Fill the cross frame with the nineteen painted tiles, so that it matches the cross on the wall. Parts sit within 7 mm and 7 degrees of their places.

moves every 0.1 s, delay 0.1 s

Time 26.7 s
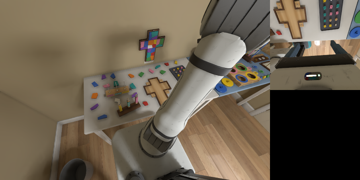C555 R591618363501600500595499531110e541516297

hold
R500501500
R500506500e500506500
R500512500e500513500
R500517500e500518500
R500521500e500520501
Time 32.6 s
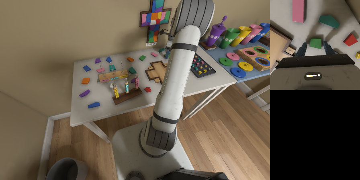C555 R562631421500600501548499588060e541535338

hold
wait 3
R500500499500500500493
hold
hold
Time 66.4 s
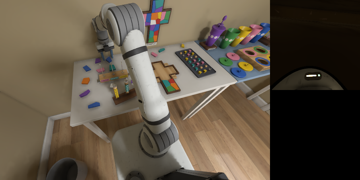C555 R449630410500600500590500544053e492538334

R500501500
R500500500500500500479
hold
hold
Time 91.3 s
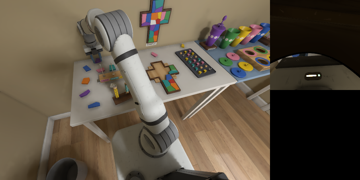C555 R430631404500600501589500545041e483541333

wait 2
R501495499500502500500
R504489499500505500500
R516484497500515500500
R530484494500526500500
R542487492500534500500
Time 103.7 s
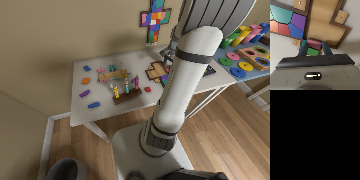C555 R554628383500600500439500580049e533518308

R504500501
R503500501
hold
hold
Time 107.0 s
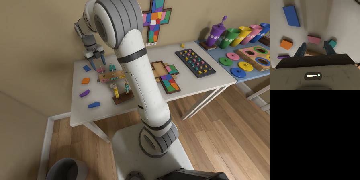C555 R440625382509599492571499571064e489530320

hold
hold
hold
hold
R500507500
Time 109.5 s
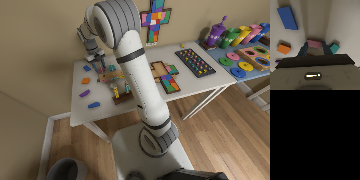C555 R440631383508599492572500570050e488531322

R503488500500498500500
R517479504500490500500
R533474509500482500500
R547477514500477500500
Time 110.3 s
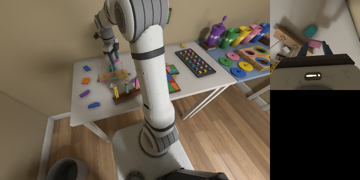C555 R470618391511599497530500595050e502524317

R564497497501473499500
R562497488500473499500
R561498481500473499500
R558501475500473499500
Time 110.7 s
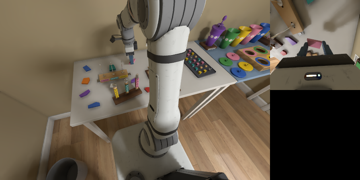C555 R497616388512599502490499599050e514518308

R555504472500473500500
R549511473500474500500
R541518478500478499500
R524518487500486499500
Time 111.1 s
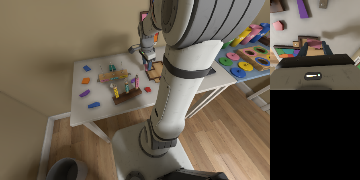C555 R520620377510599507452499588050e522514294

R509514495500493499500
R502508498500497500500
R500503499500499500500
hold
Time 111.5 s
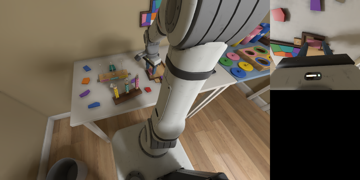C555 R525625374510599508444499583050e524514293

hold
R500502501
R500505501
R500507500
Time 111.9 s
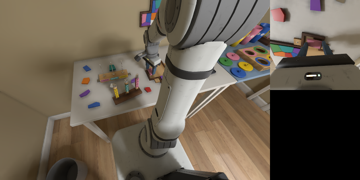C555 R525626375510599508444499583050e523514293

R499507500
R498506501
R496505501
R497503500
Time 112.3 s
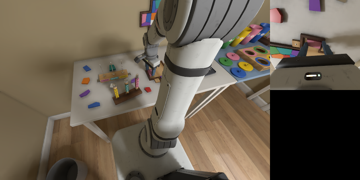C555 R524628375510599508444499583050e523514295

hold
hold
R500500500500500500510
R500500500500500500507
hold
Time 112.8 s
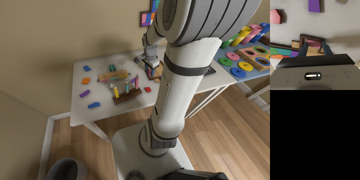C555 R524629375510599508443499582051e523514296

hold
R500499500
R499495500
R497490502500500500508
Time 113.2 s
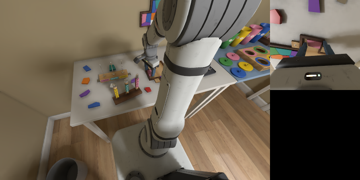C555 R524629375510599508444499583057e523514296

R486486511499502501500
R474485522499503502500
R463490531499503502500
R456495534499504502500
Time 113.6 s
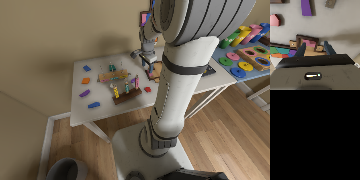C555 R518624380509599507446499584065e522515298

R450499532498505503500
R447500526498505503500
R444500516499505503500
R442500506499505503500
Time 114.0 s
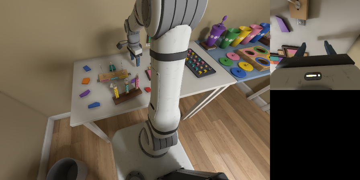C555 R496622393506600503452500587065e515520312

R441499496499504503500
R442500490499504503500
R446502487500504503500
R454504487499504503500
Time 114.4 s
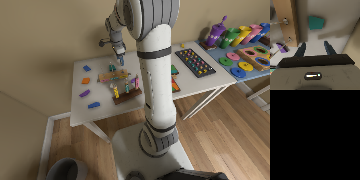C555 R471622393503600502458500591065e506523316

R470505491
R487507496
R496505499500500501500
hold
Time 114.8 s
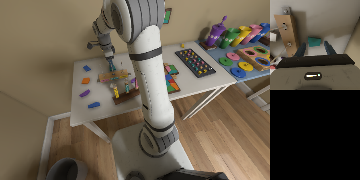C555 R457625389501600501461499592065e500524317

hold
hold
hold
R501507500500501500500
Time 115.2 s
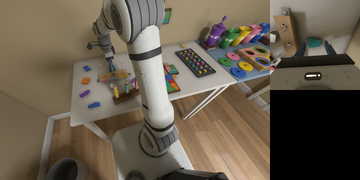C555 R457625389500600501461499592065e500525317

R501514499
R500514499500501500500
R500509500
R500504500
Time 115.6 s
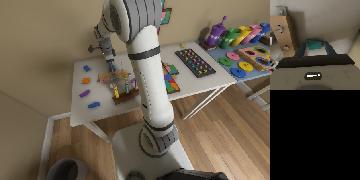C555 R457630389500600501462499593065e499525318

hold
R500500500500500500481
hold
hold
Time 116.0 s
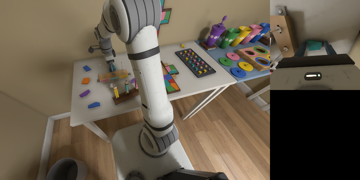C555 R457631389500600501462499593064e499526319

hold
hold
hold
R500499500500500500493
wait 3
R500495500500500500504
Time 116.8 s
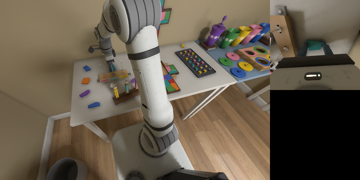C555 R457631389500600501462499593052e499526319

R503490500500502500500
R517484504500510500500
R532481509500518500500
R545486514500523500500
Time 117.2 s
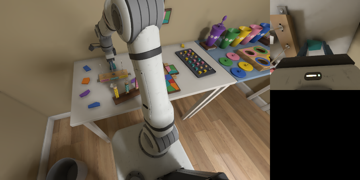C555 R460627390500600501468499595052e501524317

R553493515500526500500
R556498515500528500500
R557499513500529499500
R558500512500528499500
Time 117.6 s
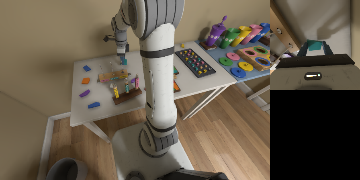C555 R482623396499600501507499600052e510522317

R558500509500528500500
R558500504500528500500
R558500501500528499500
R559499499500528499500
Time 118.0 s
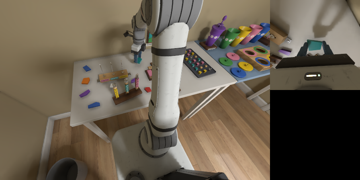C555 R507623400499600501548500588052e519521317

R558500498500527499500
R553502497500525499500
R546503497500522500500
R531505498500515500500
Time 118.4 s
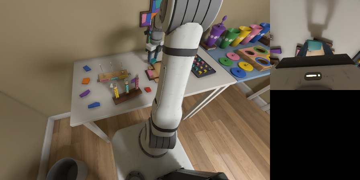C555 R532623399500600501579499562052e527521316

R516505499500508499500
R505504500
hold
hold
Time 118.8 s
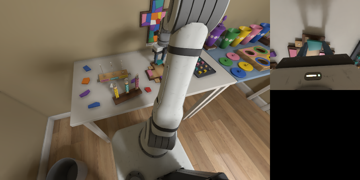C555 R541625398501600501587499549052e530521317

hold
R500502500
R500505500
R500507500
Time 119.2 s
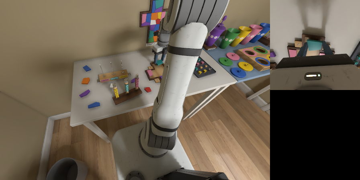C555 R541626398501600501587499549052e530521317

R500507500
R501506502
R502505504
R502503503
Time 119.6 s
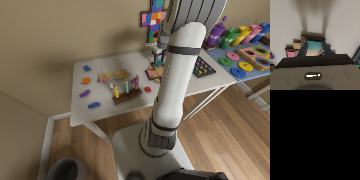C555 R541629399501600501587499549052e530522319

hold
hold
R500500500500500500510
R500500500500500500507
hold
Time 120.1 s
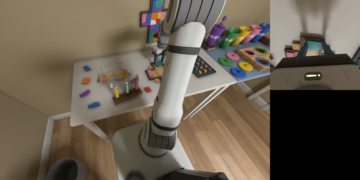C555 R542630399501600501587499549055e531523319

hold
R500499500
R500494500
R498488499500500500517
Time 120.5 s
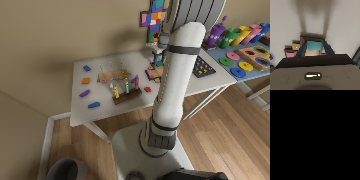C555 R542629399501600501587499549059e531523319

R488478492500501500500
R477471484500502500500
R465472475500502500500
R457478469499503501500
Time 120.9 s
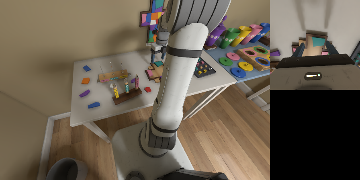C555 R537621396501600501588499548076e528519313

R452483467499503501500
R450487466500503500500
R450490465500503500500
R451491464499503501500
